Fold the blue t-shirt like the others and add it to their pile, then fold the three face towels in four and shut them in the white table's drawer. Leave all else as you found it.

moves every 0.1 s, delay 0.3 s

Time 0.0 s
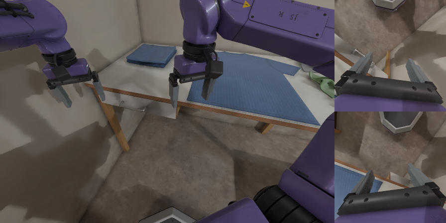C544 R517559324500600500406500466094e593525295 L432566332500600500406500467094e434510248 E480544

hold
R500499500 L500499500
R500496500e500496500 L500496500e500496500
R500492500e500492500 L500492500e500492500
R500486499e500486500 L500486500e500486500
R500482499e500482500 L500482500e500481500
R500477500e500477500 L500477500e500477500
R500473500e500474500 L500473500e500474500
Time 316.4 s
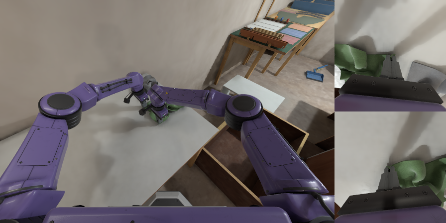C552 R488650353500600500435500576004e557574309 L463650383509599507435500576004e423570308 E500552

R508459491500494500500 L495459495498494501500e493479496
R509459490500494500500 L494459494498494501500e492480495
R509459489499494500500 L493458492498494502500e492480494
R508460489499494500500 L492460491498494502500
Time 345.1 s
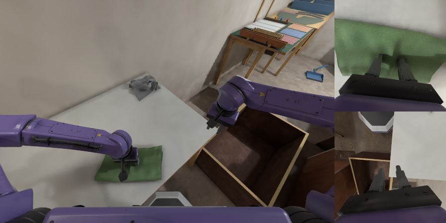C551 R550617320500600500417500556033e621555276 L458653295500600500400500500044e385557285 E500552

L500503500500500500494
hold
L499503500500500500492
L499502500
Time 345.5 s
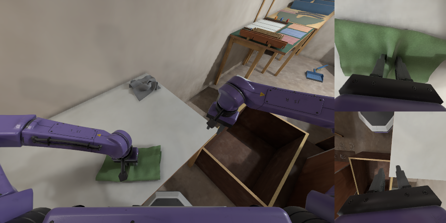C551 R550617320500600500417500556033e621555276 L458653295500600500400500500031e385557285 E500552

L499502500499500500493
hold
L500503500500500500493
L500503500500500501493
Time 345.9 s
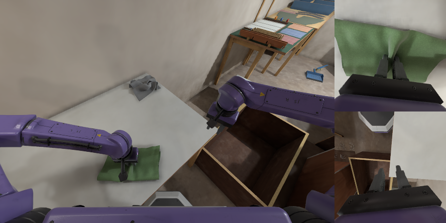C551 R550617320500600500417500556033e621555276 L458653295500600500400500500018e385557285 E500552

L499503500500500501495
L499503500500500500495
hold
hold
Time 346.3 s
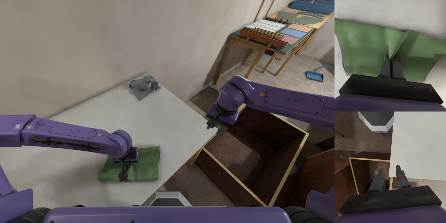C551 R550617320500600500417500556033e621555276 L458653295500600500400500500009e385557285 E500552

hold
hold
hold
hold
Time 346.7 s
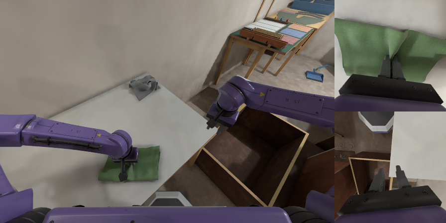C551 R550617320500600500417500556033e621555276 L458653295500600500400500500008e385557285 E500552

L499502500
hold
L499503500
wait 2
L500495500
L499490501
L499480502
L499472504
L500465506e495485487
L500463507499500501500e495485488
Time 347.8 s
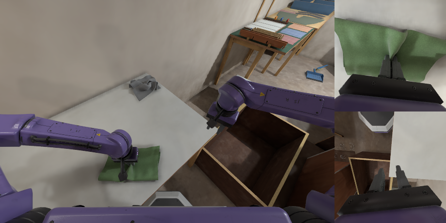C551 R550617320500600500417500556033e621555276 L458651295500600500400500500008e385556284 E500552

L500463509
L499464511
L499464513
L499464514
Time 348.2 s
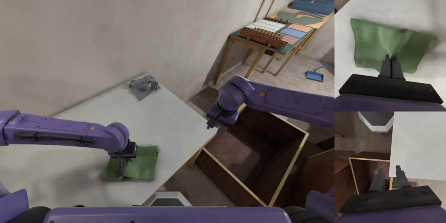C551 R550617320500600500417500556033e621555276 L458641297500600500400500499008e383552280 E500552

L498465515
L496467516e496492490
L493470516
L490473516
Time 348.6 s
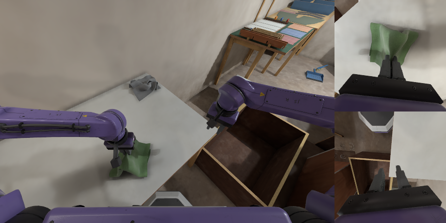C551 R550617320500600500417500556033e621555276 L457629301500600499400500499008e382546276 E500552

L487475517
L484476519
L482477521500500500500
L480479523
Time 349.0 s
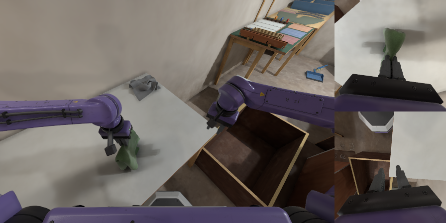C551 R550617320500600500417500556033e621555275 L455619306500600499400500499008e381544273 E500552

L478481525
L477483526
L479486523
L483490519e497504498
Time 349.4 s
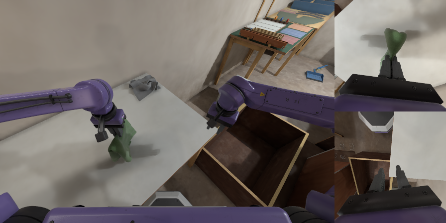C551 R550617320500600500417500556033e621555276 L450611313500600499400500500008e379543269 E500552

L489494512
hold
hold
hold
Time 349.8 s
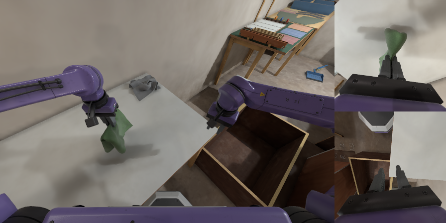C551 R550617320500600500417500556033e621555275 L443606321500600499400500500008e378544268 E500552

hold
hold
hold
hold
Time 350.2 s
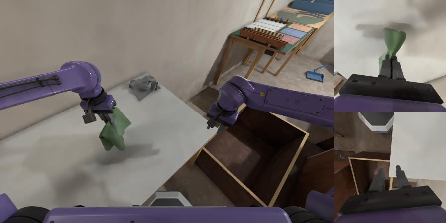C551 R550617320500600500417500556033e621555275 L441605322500600499400500500008e378544268 E500552

hold
hold
hold
hold
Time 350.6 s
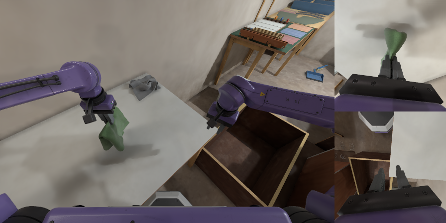C551 R550617320500600500417500556033e621555275 L441605322500600499400500500008e378544268 E500552

hold
hold
hold
hold
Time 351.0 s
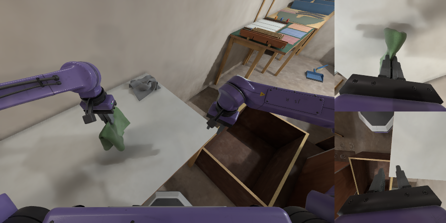C551 R550617320500600500417500556033e621555275 L441605322500600499400500500008e378544268 E500552

hold
hold
hold
hold
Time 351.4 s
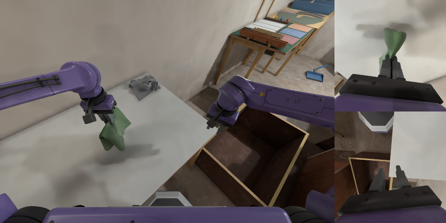C551 R550617320500600500417500556033e621555275 L441605322500600499400500500008e378544268 E500552

hold
hold
hold
hold
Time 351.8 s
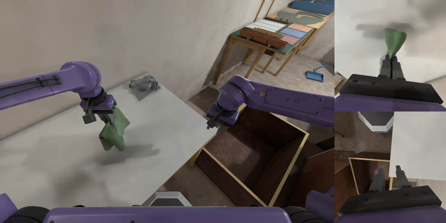C551 R550617320500600500417500556033e621555275 L441605322500600499400500500008e378544268 E500552

B500500504
B500500512
B500500521
L499500499 B500500530
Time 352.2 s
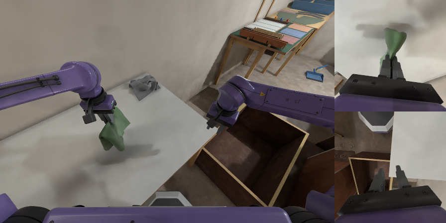C551 R550617320500600500417500556033e621555275 L441605322500600499400500500008e378544268 E500552

B500500538
R499500500 L499500499 B500500546
B500500552
L499500500500499500500 B500500559
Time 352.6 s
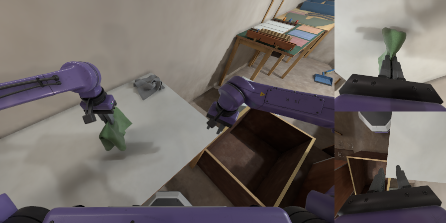C551 R550617320500600500417500556033e621555275 L441605322500600499400500500008e378544268 E500552

B500500565
R499500500 B500500571
B500500576
L499499499 B500500581
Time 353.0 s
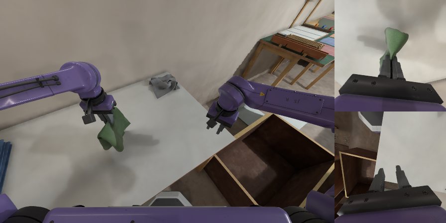C551 R550617320500600500417500556033e621555276 L441605322500600499400500500008e378545267 E500552

B500500584
L499499499500499500500 B500500586
B500500588
R500499500 B500500590
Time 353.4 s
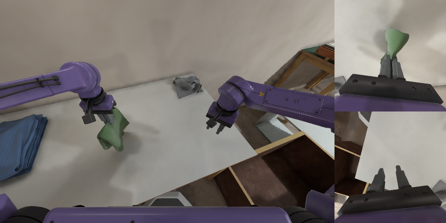C551 R550617320500600500417500556033e621555276 L441605322500600499400500500008e378545267 E500552

B500500591
B500500590
B500500588
B500500586
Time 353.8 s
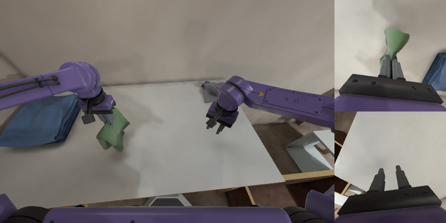C551 R550617320500600500417500556033e621555276 L441605322500600499400500499008e378545267 E500552

B500500584
B500500580
B500500575
L501500500 B500500570
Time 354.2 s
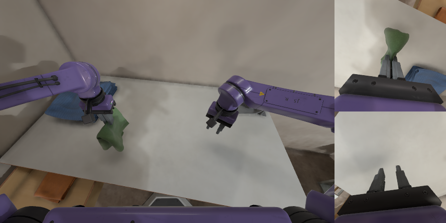C551 R550617320500600500417500556033e621555276 L441605322500600499400500499008e378545267 E500552

L501500500 B500500564
B500500557
B500500550
R501500499 B500500543
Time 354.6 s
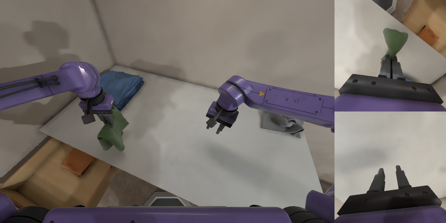C551 R550617321500600500417500556033e621555276 L441605322500600499400500499008e378545267 E500552

L501500500 B500500536
B500500527
B500500519
R501500500 B500500510
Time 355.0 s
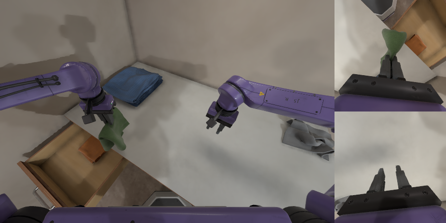C551 R550617320500600500417500556033e621555276 L441605322500600499400500499008e378545267 E500552

L501499500
R501500500
hold
hold
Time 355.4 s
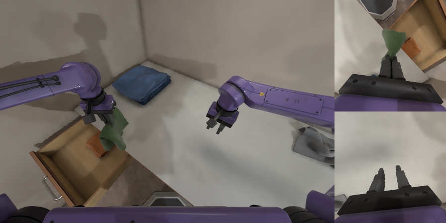C551 R550617320500600500417500556033e621555276 L441605322500600499400500499008e378545268 E500552

L500500500
hold
hold
hold
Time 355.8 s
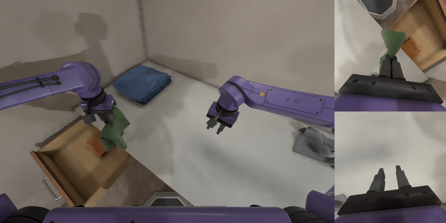C551 R550617320500600500417500556033e621555276 L441605322500600499400500499008e378544268 E500552

hold
hold
hold
hold
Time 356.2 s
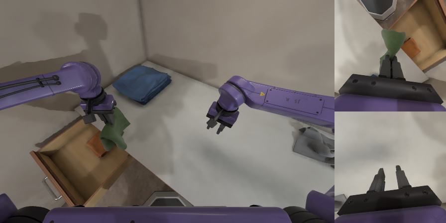C551 R550617320500600500417500556033e621555276 L441605322500600499400500499008e378544268 E500552

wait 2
L495499497500501500500
L488500494500503500500
L480500489500506500500
L473500485500508500500
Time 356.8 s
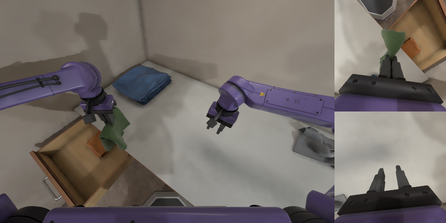C551 R550617320500600500417500556033e621555276 L441605322500600499400500499008e378544268 E500552

L469501483500510500500
L468501483500511500500
L469502483500511500500
L469502483500511501500
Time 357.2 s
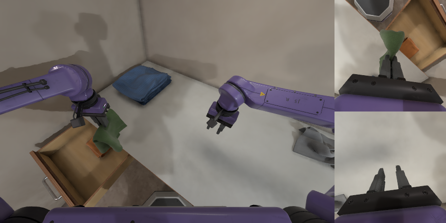C551 R550617320500600500417500556033e621555275 L435605318500600500400500507008e374548263 E500552

L470502483500512501500
L470502484499512501500
L471502484499512500500
L471503484499512500500
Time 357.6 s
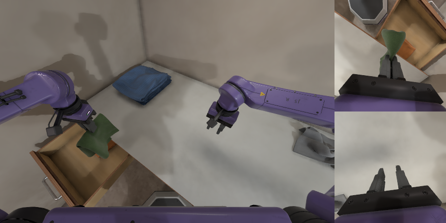C551 R550617320500600500417500556033e621555275 L424606313500600500402500518008e368558252 E500552

L471504485500511501500
L470505484500510501500
L469508484500510501500
L468511483499509501500
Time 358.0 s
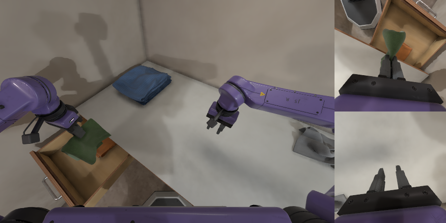C551 R550617320500600500417500556033e621555275 L415606308501600500405501531008e366571243 E500552

L467515483499509501500e507531471
L467518483499509501500e508526468
L468521483500509501500e510521467
L471523484500509501500e510517468
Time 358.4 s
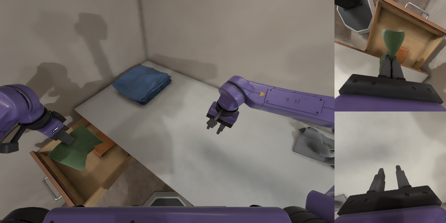C551 R550617320500600500417500556033e621555276 L404609302501600501409500541008e367584235 E500552

L475524486500509501500e510514471
L479525489499509501500e509513476
L486526493499508500500e508511482
L491527496500506500500
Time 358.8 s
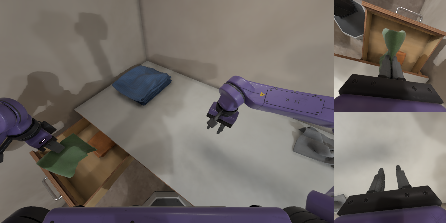C551 R550617320500600500417500556033e621555276 L394616297500600501413500549008e370592224 E500552

L496529498500504500500
L499530499
L501522499
L501512500
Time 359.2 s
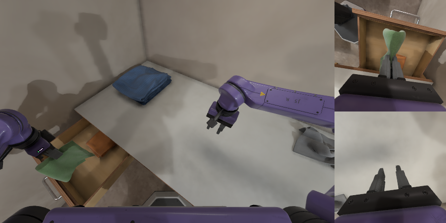C551 R550617320500600500417500556033e621555276 L390625295500600500417501556008e373596217 E500552

hold
hold
L500500500500501500500
L500500500500502500500
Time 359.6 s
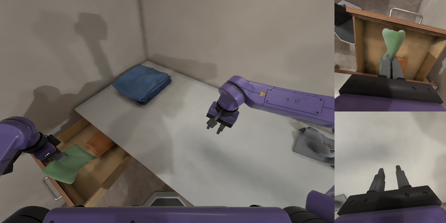C551 R550617320500600500417500556033e621555275 L389632294500600500418500557008e375601215 E500552

hold
hold
hold
hold
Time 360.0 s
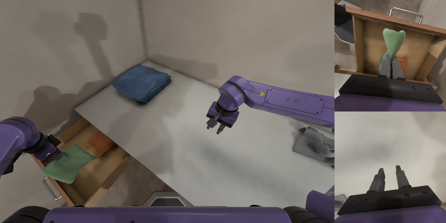C551 R550617320500600500417500556033e621555276 L389632294500600500418500557008e375601215 E500552

hold
Le498494499
Le494483496
L499499499e492476495
Le492473494
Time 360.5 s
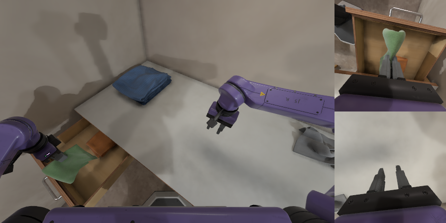C551 R550617320500600500417500556033e621555276 L389632294500600500418500557008e375601215 E500552

Le493474496
L500503500e494475496
L501513501e497486498
L500524501e500497497
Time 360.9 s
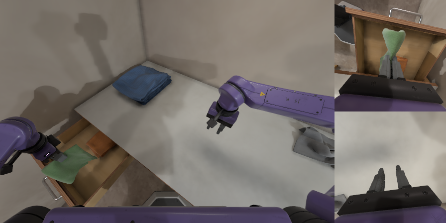C551 R550617320500600500417500556033e621555276 L389632294500600500418500557008e373595214 E500552

L499531501
L496533502
L490531506500501499500
L485528511
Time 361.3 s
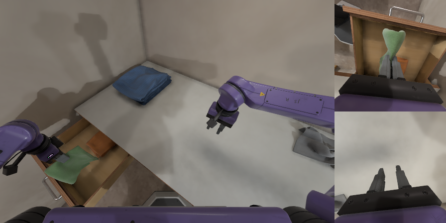C551 R550617320500600500417500556033e621555276 L389637295500600499418500558008e372589213 E500552

L481525514499501498500
L479523515
L477520516499500498500
L476518517499500497500
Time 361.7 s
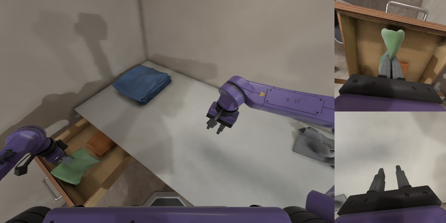C551 R550617320500600500417500556033e621555276 L386647297501600499418502558008e372590214 E500552

L476517517498500497500
L476518517498501497500
L476519517498501497500
L476519517498501497500e494490527
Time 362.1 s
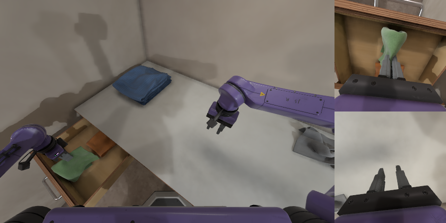C551 R550617320500600500417500556033e621555276 L378654302504600497418505558008e370589220 E500552

L477519517498500496500e494485530
L477519516498500496500
L477519516498500496500
L477520515498500496500
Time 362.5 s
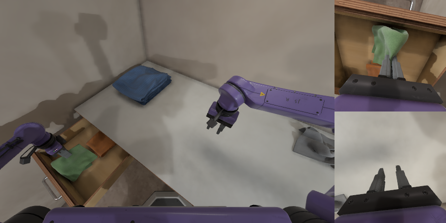C551 R550617320500600500417500556033e621555276 L371661308507600494419509558008e367585228 E500552

L476519515498500497500
L475520516497500497500
L475519517497500497500
L476519518497500496500
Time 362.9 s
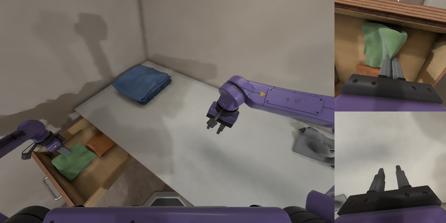C551 R550617320500600500417500556033e621555276 L363667313512599491420515558008e366577241 E500552

L476516519498500496500
L476513518498500496500
L479509516498500496500
L484506513
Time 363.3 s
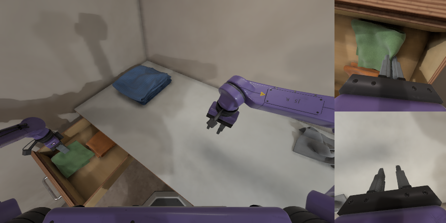C551 R550617320500600500417500556033e621555275 L355674318516598488420520557008e369568261 E500552

hold
L496501504500500499500
hold
hold
